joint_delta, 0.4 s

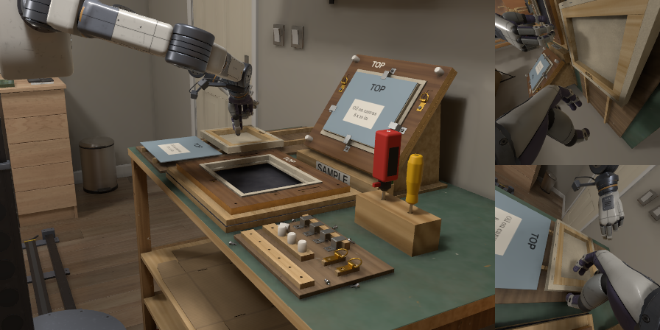R joints 71 36 -94 82 89 -35 -26, 609 -92 104, 9 0 -100, 42 91 4, 46, tips 15 16 124, 24 77 125, 6 78 125, -10 40 66, -21 39 60. L joints 80 28 -113 67 75 -1 -66, 763 118 145, 89 5 -45, 6 97 22, 47, tips 15 -16 125, 24 -78 125, 6 -78 125, -10 -40 66, -21 -39 59. Torso joints 821. Base. Camera -76 -1546 493, 42 85 -30, 90 -44 0

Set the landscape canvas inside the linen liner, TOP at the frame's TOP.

R502501500502500499502501t500501500m500500500r500500500l500500500 L450471660438554294451501t500500500i500501500m500501500r500500499l500500499 T498 B500500500
